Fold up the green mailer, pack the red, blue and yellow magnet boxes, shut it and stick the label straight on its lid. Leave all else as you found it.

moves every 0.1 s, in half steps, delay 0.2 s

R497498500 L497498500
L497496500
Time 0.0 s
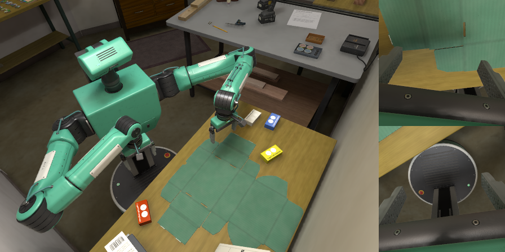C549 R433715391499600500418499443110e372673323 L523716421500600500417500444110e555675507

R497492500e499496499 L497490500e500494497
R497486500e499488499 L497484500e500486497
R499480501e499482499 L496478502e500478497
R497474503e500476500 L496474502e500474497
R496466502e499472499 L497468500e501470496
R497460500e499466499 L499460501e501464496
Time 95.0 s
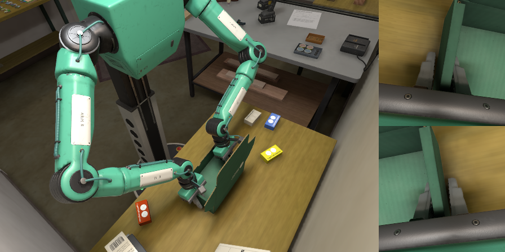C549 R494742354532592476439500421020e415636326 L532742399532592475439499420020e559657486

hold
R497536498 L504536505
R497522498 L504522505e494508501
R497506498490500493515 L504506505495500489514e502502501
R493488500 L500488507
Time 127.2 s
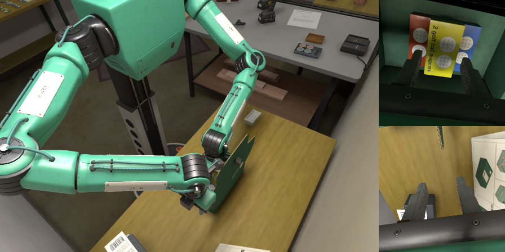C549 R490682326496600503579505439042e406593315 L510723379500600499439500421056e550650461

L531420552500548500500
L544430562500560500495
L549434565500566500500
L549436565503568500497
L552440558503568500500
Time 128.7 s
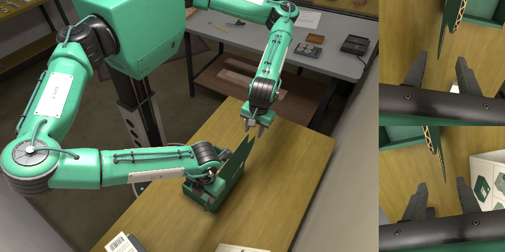C549 R499687337499600500579501439042e415596316 L550686398500600500420500560041e581615485

hold
R500512503500500500495 L499512502500500500494
R500528503500500500482 L500528503500500500482
R500544503e516516502 L501544506e494520495
R499552502498500499492e520518503 L499552504500500500492e494518495
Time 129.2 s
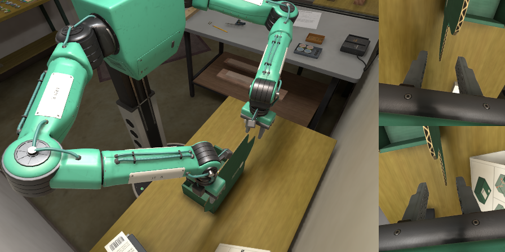C549 R499688337499600500579501439041e416596316 L550687398500600500421500561041e581616485

R499540504 L500540503e494518495
R498522503 L500524503
R499508502 L498510503
hold
hold
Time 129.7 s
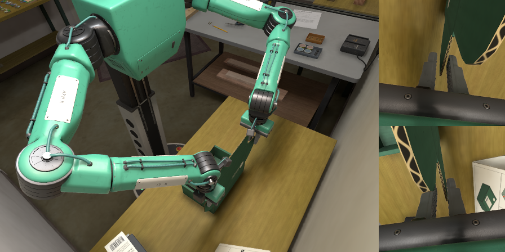C549 R499699337500600500579500439016e419600316 L550699399500600500421500561015e579620484

R499498504500500500485 L500498503498500499485
hold
L499498502500500500500
hold
hold
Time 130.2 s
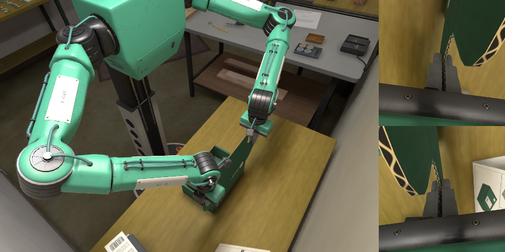C549 R499699337500600500579500439002e419601316 L550699399500600500421500561002e579621484

hold
R496498505500508500500 L496498505500492500500
R494498508500516500500 L493498507500482500500
R492498511498528499500 L489498509500470500500
R488498516498542499500 L485498511502460501500
R486498519500552497500 L479498512502450501500
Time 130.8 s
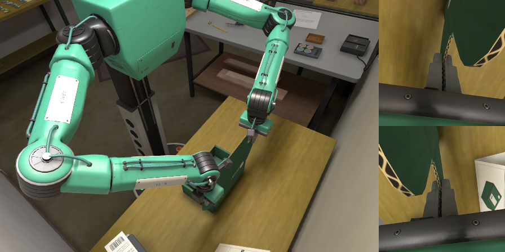C549 R498699338499600500575501434002e419601316 L549699399500600500417501556002e579621484

R485498524500556497500 L475498511500442500500
R487498528500560497500e497504500 L471498509500438500500e494516498
R489500529500562497500 L470500508499438502500e492516497
R493500530498564496500 L469500505497436500500
R495500531499564494500 L472500502497436500500
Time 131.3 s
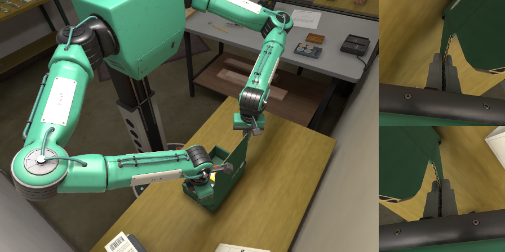C549 R495699343501600499530499405002e415603316 L543699401502600499400502504002e578625486

R496500529499562494500 L472500497497440500500
R500500527499560494500 L474500496497442500500
R504502525499556494500 L476500495497444500500
R505502524498550493500e510512503 L479500495496448502500e488518489
R505500521498544493500e509508501 L482500494496454502500
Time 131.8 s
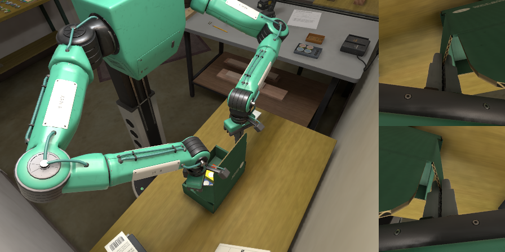C549 R494699351503600498472499404002e415606316 L535699400505600496414502449002e575632484

R504500518498538493500 L486500495496462502500
R500504517495534489500 L484502498494468498500
R494508518492530484500 L480506503490472493500
R490510517487522481500 L480508507485478489500
R488512516485516479500 L480510510485484487500
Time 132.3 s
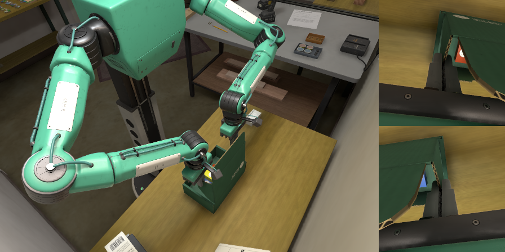C549 R495700356508600494439500421002e416610317 L531700398510599493439500421002e572636482

R485516514485510477500 L482514514485488487500
R483520513483506475500 L482518514485494484500
R481524513480504473500 L481520519483496480500
R479526515477502471500e477538511 L480524520480498476500e488522503
R479530515475502470500e481544513 L481528519477500474500e486524499
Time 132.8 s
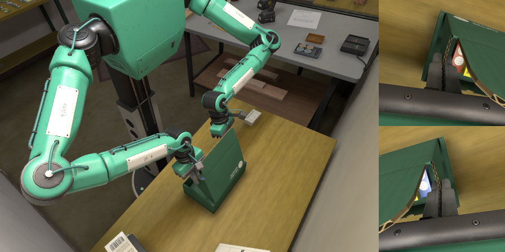C549 R492705360527594480431504428002e410616318 L526704400528593479448496415002e569642483

R481534513475502467500e477554518 L483532520477500471500e480532500
R481536513475502467500e479560522 L484534518477498471500e473536500
R482536511475502467500e482558524 L485534517476498472500e471534499
R487530508478500472500 L491530513480500476500
R491524506484500481500 L495522511486500482500
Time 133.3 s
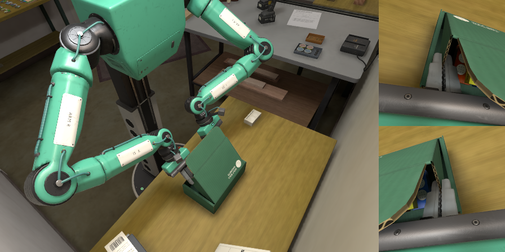C549 R487713364552576460432508427002e404629322 L521713403553575460447492416002e563650482

R495512504491502489500 L497512508491500491500
hold
hold
hold
L506500505500500503518
L507494507
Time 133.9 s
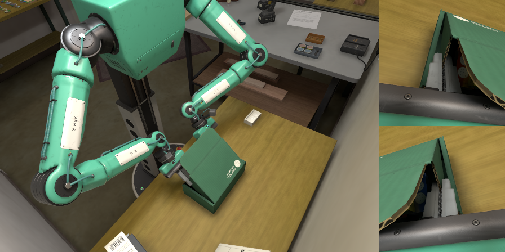C549 R486717365560565454433509426002e402637326 L520717404561564453445491417002e559655481

L484470525501502498500e508494503
L455446544504508495505e505492494
L454442546507528483500e513476485
L469452542511546468506e522460479
L483462537512554459500e525460489
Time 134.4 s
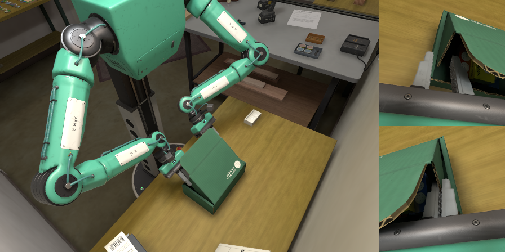C549 R485717365560565453433509426002e402637326 L516711409560564452443492418025e560654482

L486468532513556458506e526476519
L488468531514556461500e527488544
L486468532514556461504e530486554
L486468522512556459500e530482554
L485466511512558459504e530476554
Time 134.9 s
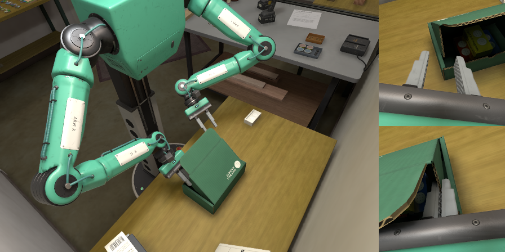C549 R485717365560565453433509426002e402637326 L510700419551551431414526456037e566647484

L481464496512558459500e530470547
L480460483512558459503e527466537
L482462477514556461500e528462530
L482466474513554462500e526458519
L483482458508546469500e519454484
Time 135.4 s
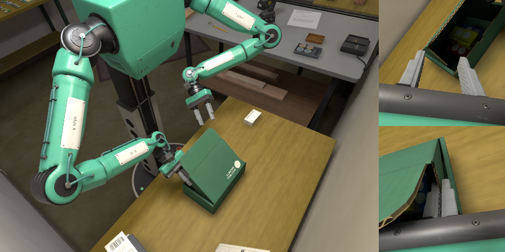C549 R485717365560565453433509426002e402637326 L506691420529546416419559504048e574640497

L490502439506534478490e510454448
R499500502 L498526424504518488500e496476438
L500538421501506496483e484502444
L502530442500500500500e484510461
L502518467e491506479
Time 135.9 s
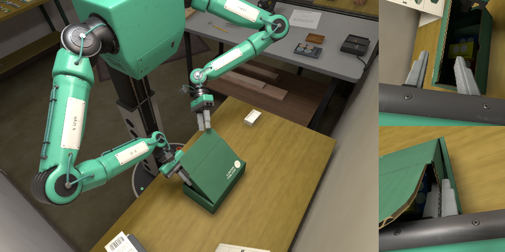C549 R485717365560565453433509426002e402637326 L503689405506549413449577539038e577630490

L501508488
L500500500500500500478
hold
hold
L499498502
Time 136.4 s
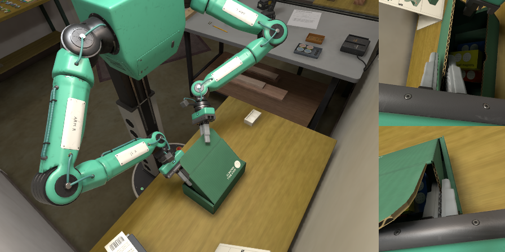C549 R485717365560564453433509426002e402637326 L503694395506549413450577540003e575632484

hold
hold
R503498502501500498518
R504496505
R492484514500500500500
R475472521499500502500
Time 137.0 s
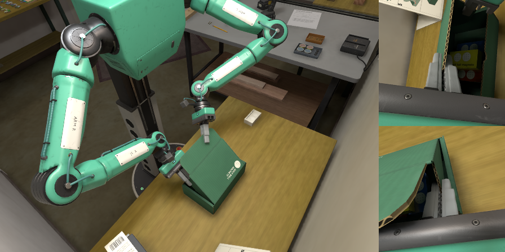C549 R486717365560565453433509426012e402637326 L503694395506549413450577540002e575632484

R451460516501498508500e469470488
R436458503507494517500
R433474466514492528500
R439492434520492537500
R463500419524492542500e453402483
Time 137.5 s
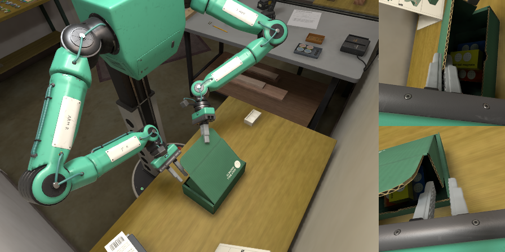C549 R476710367556570456434506425020e395631324 L503694395506549413450577540002e575632484

R494500416527494544503 L498502503
R530500425526496539500 L493512510495500494500
R559502436525500533500 L487528515486500485500
R568504443525500530500 L477548521479500475500e460582518
R569502446523500529505 L472564524472500467500e444606533
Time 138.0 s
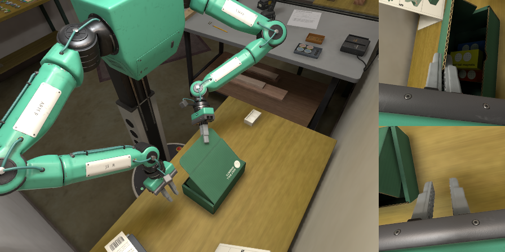C549 R469709348531592475438500421023e387609320 L503694396507548413451578539002e574634484

R569502446522502528500 L474572523470500463500e434610546
R569504449522502528507 L479566519473500466500e435596549
R575506461524500528500 L487540515485498479500e459556532
R581510477526498526517 L496510509498498496500
R579516513525498516500 L510472497509500511500
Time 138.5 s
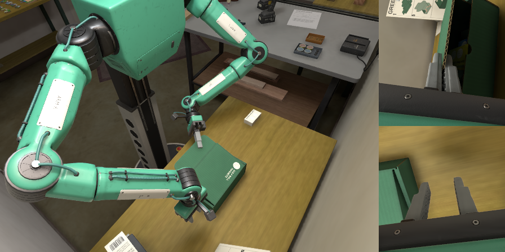C549 R490712330501600499438500421035e413606316 L496711400517521404479596517002e559659493

R574522549526498509517 L518442489515500521500
R565522570522498504500e576538528 L523428485514500518500e545446496
R560522578520500500517e566536528 L526432482506500512500e540446489
R557524581520500497500e556540531 L530442480499500502500
R554526579517498497513e554544534 L530452475491500491500
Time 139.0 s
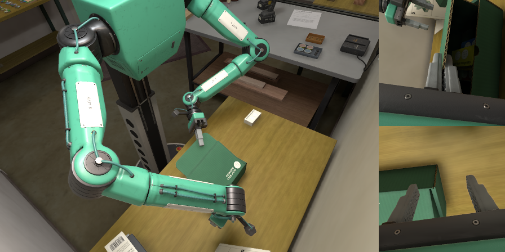C549 R510716333487597521439509421069e439615322 L498705399517528406472593523002e564654495

R546536576517498497500e552548538 L529462477483500483500
R535544567516500499500 L527474480478500476500
R513548547508500499500 L522486484474500468500
R494544522 L514498491470498463500
R488524506 L506508495466496458500e473530486
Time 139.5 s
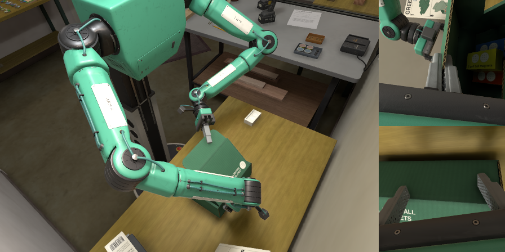C549 R526726355487591539440525424100e453627331 L507692392517521404479596517002e569647493

R492506501 L502514497463498456500e469530478
L503516500463498456500e469528475
L504516498464498454500e469530478
L504514498466498458500e465538494
L506512499470498463500e468534499
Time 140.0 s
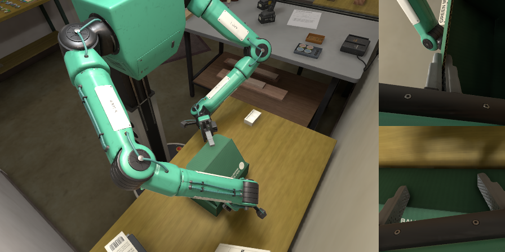C549 R525732358488591540440526424100e453631333 L509694391519483403517598486002e563654489

L502506501482500477500e481518496
L499498502496500495500
L498488503518498523500
L495480506534498545518e529480531
L493476510540500554500e534472532
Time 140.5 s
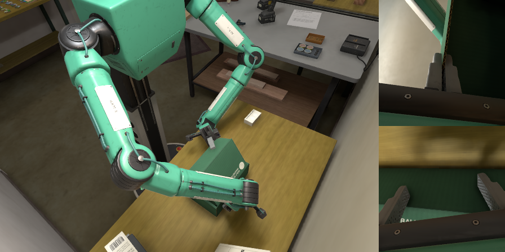C549 R525732358488591540440526424100e453631333 L510697390511460409541585468002e557660488

L491476513540500554527e533470529
L488478526536500546500e531472532
L485476544531500540508e530472537
L482472561531498535500e529474541
L483468567534494532509e524476535
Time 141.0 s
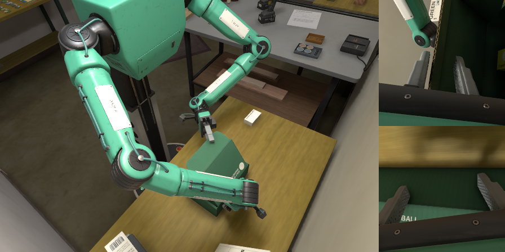C549 R525733358488591540440526424100e453631333 L508692393521504402496600503035e565654497

L487470538542484531500e513478492
L488478503552476530510e501482444
L486482485558474530500e493484418
L487484483559474528509e488486415
L488484486558474530500e484486417
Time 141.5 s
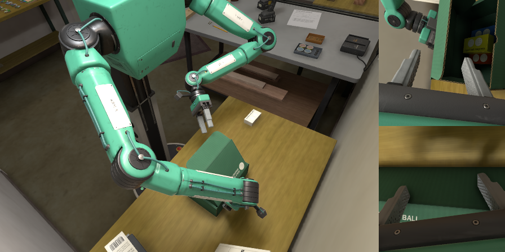C549 R525732358488591540440525424100e453631333 L505685404524547415462585536062e570648498

L488484489559474531511
L492486487559476531500
L500490483561478532519
L517506473559486535500
L530520465555492537509
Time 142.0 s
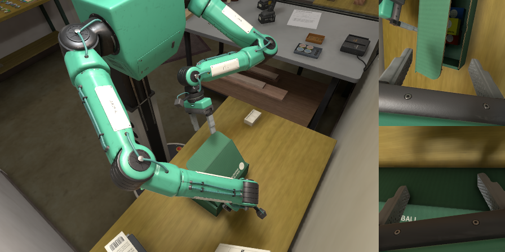C549 R525732358488591540440526424100e453631333 L503680399520590460431542559082e564645476

L532522469544496532500
L524516478530500524500
L511506491513500512500
L502500501
L499498504500500500500
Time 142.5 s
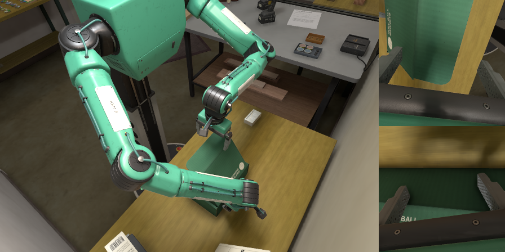C549 R525733358488591540440526424100e453631333 L510685390492599506422490562110e560644467

hold
hold
R498498503 L505542496504500505500
R496498502 L504582495509500511500
R496498502 L490574507507500510500
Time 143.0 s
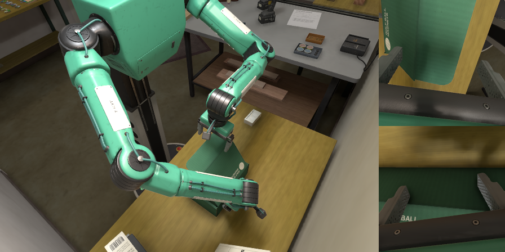C549 R525732358488591540440526424100e453631333 L510685390490599508422487561110e560644466

R495498504 L475550521
R495498504 L472542524500500503500
L483538517498500499500
L512532494486500482500
L540528472475500467500
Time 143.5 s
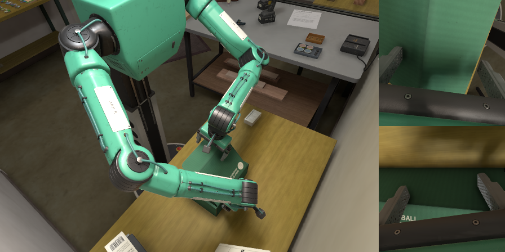C549 R524732358488591540440526424100e452631333 L506702392483598513423479561110e555652469

L559534456475500467500
L564540450479500475500
L556532457483500480500
L540520469486500485500
R498496503500500500500 L519508487491500491500
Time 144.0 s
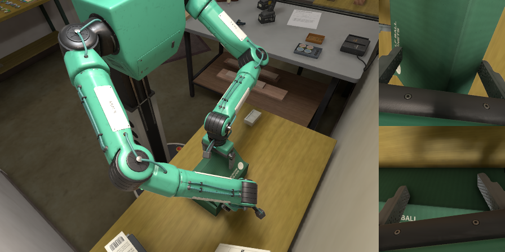C549 R524733358488591540440526424100e452631333 L517712384506600495422508562110e555651469

L507500498
hold
hold
L483490517496500495500e505496504
L468478531493500490491
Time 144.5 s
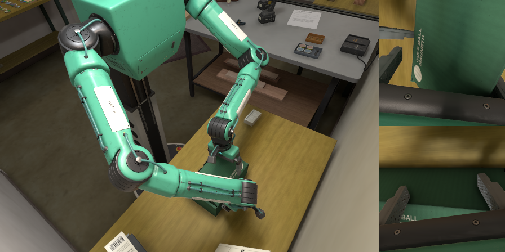C549 R524732358488591540440526424100e452631333 L522715380513599489423517561110e555651469

L460460538
L453448540500500500495
L448448544511500513500
L444460546521500525496
L453498537526500532500
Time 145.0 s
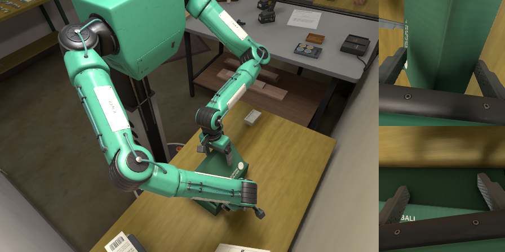C549 R524732358488591540440526424100e452630333 L514707387517598486424522561097e557651471

L472536522523500529489
L511544491506500509500
L549538464489500487492
L561530453479500475500
L555528458474500468500
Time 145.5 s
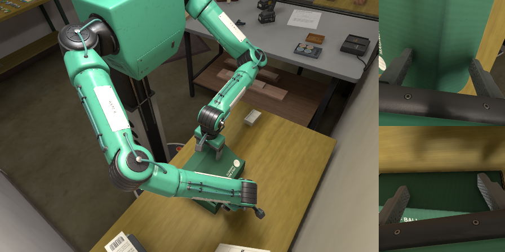C549 R524732358488591540440526424100e452631333 L505708393496600503422495562082e554654471

L530526480475500467500
L503526500478500472504e496506505
L488526513491500489500e495510506
L478524521505500506500e494512505
R496500505 L483518517513498517500
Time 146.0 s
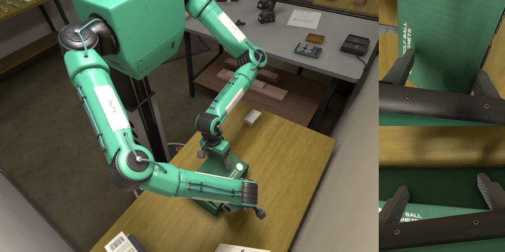C549 R524732358489591540440526425100e452630333 L516717384522596482425528560080e555654471

R498496503499498502495 L490512510515498521510
R498478496493494500500 L484508515514500518500
R500456483484490498491 L475508521513500517520
R501432468474486498500e505436479 L477512518509500511500
R497416460467482498490e505418476 L490514510505500506500
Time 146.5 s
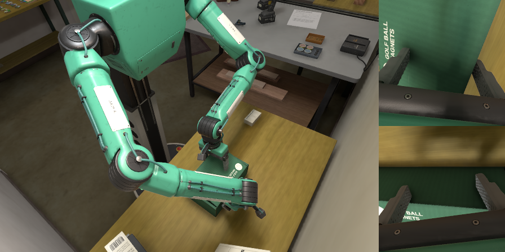C549 R524731357488592538441524423095e452629332 L512721388510599492422513562090e553656472

R479420450461478496500 L494516508504502505500
R454438444458472494494 L495518506504500505500
R431460445459468492500
R418478446461466492494e441452472 L496502505503500502500
R412488448464466491500e436464476 L498484503
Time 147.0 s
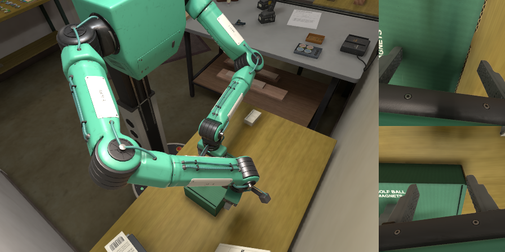C549 R521713346487599508455502411070e448608324 L510725390504600496422506562110e551658472

R410490454466468493495e422484478 L505464504500500503489
R405492468468470494500e405506481 L530448507500500503500
R403494484468472494497e399518486 L555442510503500502469
R404498499470474493500e399526493 L573454516503500502500
R403502511475476494497e397536502 L584470517502500504477
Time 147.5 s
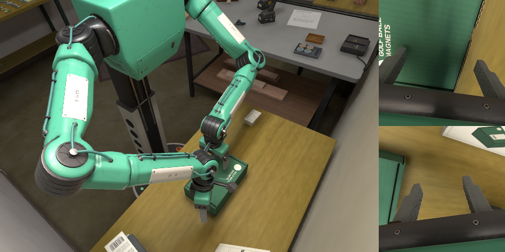C549 R495708331501595468486469406059e426601317 L513719390503600497422504562099e555655473

R404504519476478495500e394542510 L571482517
R404504524478480494497e401532514 L549486514502500501500
R404504524478480494500e404526519 L523494509
R404504524478480494497e411520524 L505498504
R404504524478478494500e407514529
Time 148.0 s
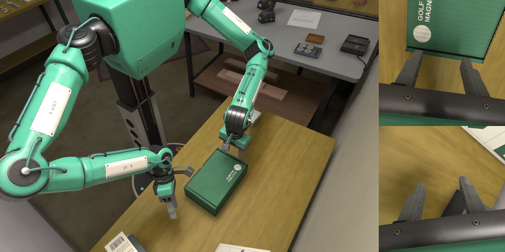C549 R468709334516584449504447415050e396610318 L531711393500600500422500562055e564648480

R406504523478478496497e412510532
R408504525478480496500e416504533 L500498503
R406504523478480494497e426496533
R406508513476478492500e435490532
R407514502473476493497e448490527
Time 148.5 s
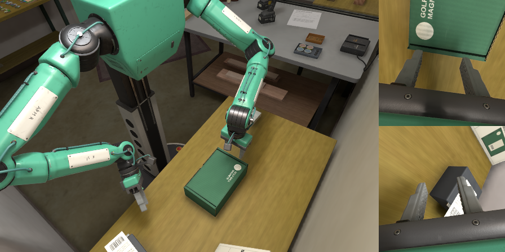C549 R441710340532571437516431430044e370613326 L532711393500600500422500562055e564648480

R414522482473474493500e463490520
R427530461473472493500e474496516
R440534444473474493500e492508507
R453536436473476493497
R467528444479480495500
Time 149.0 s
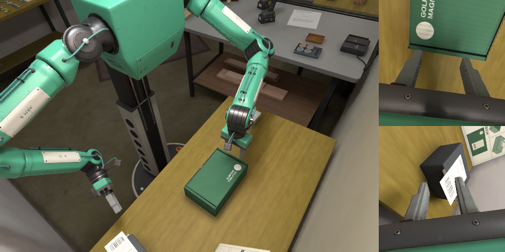C549 R417716337552552432525415454038e357610333 L532711394500600500422500562055e564648480

R474520461485486497500
R486510482
hold
hold
hold
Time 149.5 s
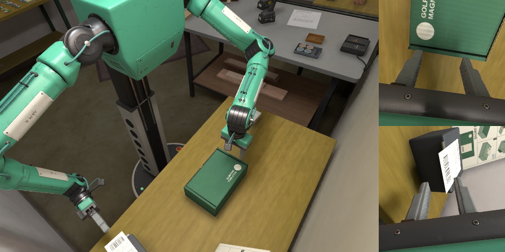C549 R408723324565538434526407473035e359615333 L532711393500600500422500562055e564648480

hold
hold
R500496500
hold
hold
R500498503
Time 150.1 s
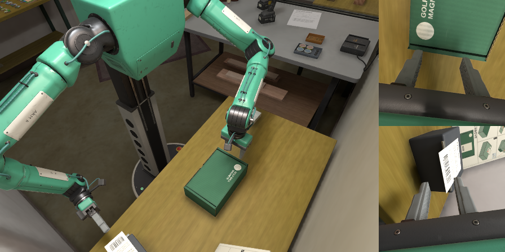C549 R408723323564538433526407473035e359615333 L532711393500600500422500562055e564648480

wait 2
R507504493500500500497
R517508483500500500493
R529508474
R531506471
R524502478
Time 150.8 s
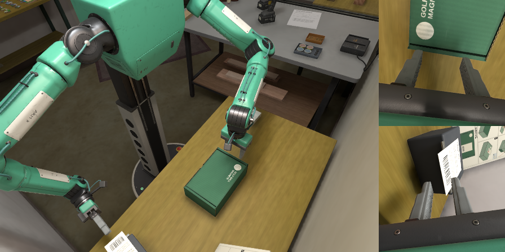C549 R410724321564538433526407473028e359615333 L532711394500600500422500562055e564648480

R514500488
R507498498
hold
hold
R500498503498500499472
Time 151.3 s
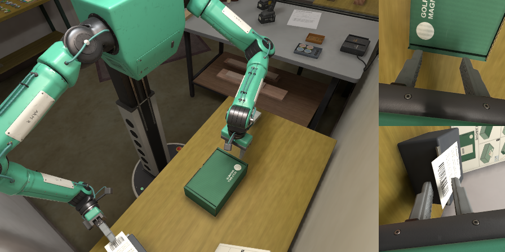C549 R415726315564538433526407473028e361616332 L532711393500600500422500562055e564648480

hold
hold
hold
hold
hold
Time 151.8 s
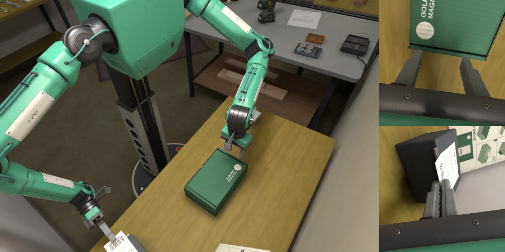C549 R415725315565536433525407474002e361616332 L532711394500600500422500562055e564648480

R499492502
R500478500
R499458502
R500432503500500503500
R505418511
